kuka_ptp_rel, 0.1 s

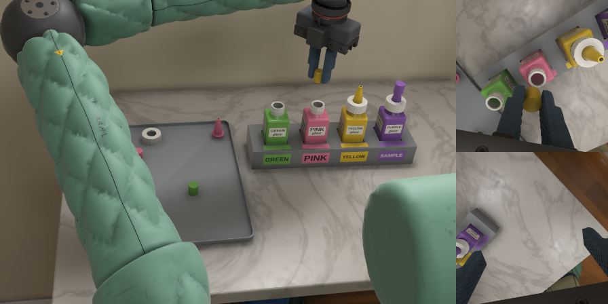R joints 118 46 -96 98 -69 101 -107, 760 -237 281, 0 0 -100, -34 -94 0, 110. L joints 115 37 -101 101 110 -91 30, 758 111 195, 0 1 -100, -54 -84 0, 18. Torso joints 504. Camera -261 214 829, 77 5 -64, 10 -99 4

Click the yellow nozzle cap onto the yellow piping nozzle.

L: PTP_REL {A1 0.07, A2 -1.97, A3 0.38, A4 -1.18, A5 0.24, A6 0.05, A7 1.55}
L: GRIP(0.0)
